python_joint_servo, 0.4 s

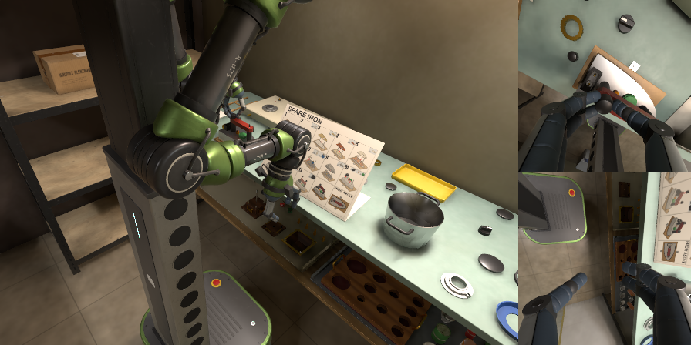R joints -3 -48 130 0 -104 1, 162 -217 164, 31 1 -95, 95 4 31, 49, tips 0 -34 146, 12 32 147, -12 32 147. L joints 33 7 86 40 -95 88, 470 389 145, -1 0 -100, 46 -89 -1, 15, tips 0 18 145, 12 -14 146, -12 -15 146. Torso joints 839. Base. Camera -364 -641 775, 57 58 -59, 73 -68 4
right.servo_j([-0.052, -0.841, 2.274, 0.003, -1.818, 0.014])
right.gripper.move(0.049)
right.move_thumb(0.000, -0.034, 0.146)
right.move_index(0.012, 0.032, 0.147)
right.move_middle(-0.012, 0.032, 0.147)
left.servo_j([0.571, 0.119, 1.494, 0.692, -1.664, 1.530])
left.gripper.move(0.015)
left.move_thumb(0.000, 0.018, 0.145)
left.move_index(0.012, -0.014, 0.146)
left.move_middle(-0.012, -0.015, 0.146)
torso.move(0.839)
base.move(0.000, 0.000, 0.000)

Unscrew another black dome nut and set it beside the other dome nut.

right.gripper.move(0.050)
right.move_index(0.012, 0.033, 0.147)
right.move_middle(-0.012, 0.033, 0.147)
left.servo_j([0.502, -0.045, 1.681, 0.426, -1.068, 2.447])
left.gripper.move(0.000)
left.move_thumb(0.000, 0.007, 0.141)
left.move_index(0.012, -0.005, 0.143)
left.move_middle(-0.012, -0.007, 0.143)
